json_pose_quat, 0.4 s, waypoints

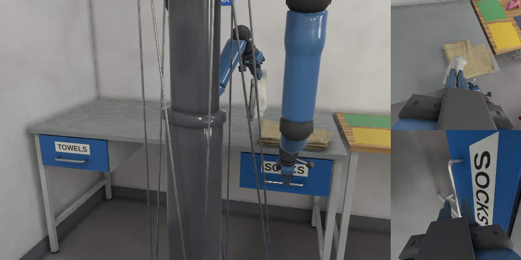R 471 -21 668, 46 21 -87, 79 36 50, 27. L 489 152 1091, 64 0 -77, 0 -100 0, 7. Base. Camera -849 -611 1319, 74 61 -30, 64 -77 0
{"right": {"position": [0.471, -0.021, 0.668], "rotation": [0.141, 0.521, 0.813, 0.217], "gripper": 0.027}, "left": {"position": [0.489, 0.152, 1.091], "rotation": [0.000, 0.940, -0.002, 0.341], "gripper": 0.007}, "base": [0.000, 0.000, 0.000]}

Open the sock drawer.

{"right": {"position": [0.491, -0.013, 0.631]}, "left": {"gripper": 0.005}}
